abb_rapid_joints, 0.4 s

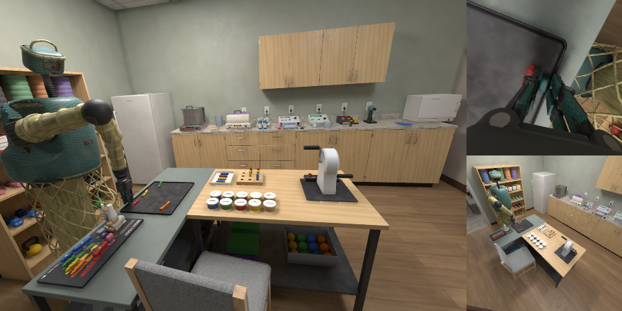R joints 104 8 32 132 55 41 42, 402 -33 34, 0 0 -100, -100 -3 0, 20. Torso joints 762. Base. Camera 1313 -1060 712, -16 93 -33, 99 15 -6
MoveAbsJ [103.8,7.7,31.7,132.0,55.3,40.6,41.7], vmax, fine, tool0;
g_MoveTo 20.0;
Set_torso [762.0];
Set_base [0.0,0.0,0.0];

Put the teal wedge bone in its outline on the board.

MoveAbsJ [102.8,7.7,31.5,131.4,54.4,40.8,42.0], vmax, fine, tool0;
